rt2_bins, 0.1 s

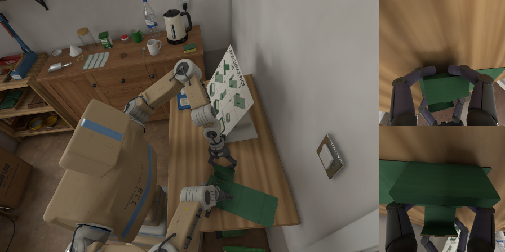R 404 32 1, 11 40 -91, -97 25 -1, 29, tips 0 -24 128, 0 21 128. L 425 133 19, 17 -25 -95, 97 -15 21, 21, tips 0 19 130, 0 -18 130. Base. Camera 473 -294 922, -21 58 -79, 98 14 -16

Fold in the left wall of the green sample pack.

0 128 128 128 128 128 128 185 128 128 128 128 128 128 128 126 130 123 118 126 211 128 128 128 128 128 128 128 128 128
